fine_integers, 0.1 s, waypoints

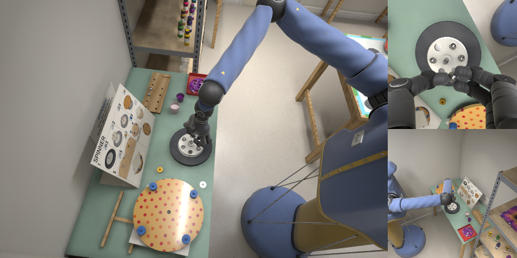R 735 23 137, 7 0 -100, -92 38 -7, 8, tips 0 -17 158, 15 13 161, -15 13 160. Base. Camera 599 550 1114, 14 -50 -85, -93 -37 6
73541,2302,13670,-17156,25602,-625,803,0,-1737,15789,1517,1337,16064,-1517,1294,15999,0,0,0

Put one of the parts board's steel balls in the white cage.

73864,4840,9703,-16062,26916,-87,0,0,-1119,15563,1517,406,15543,-1517,690,15665,-4,-12,-6
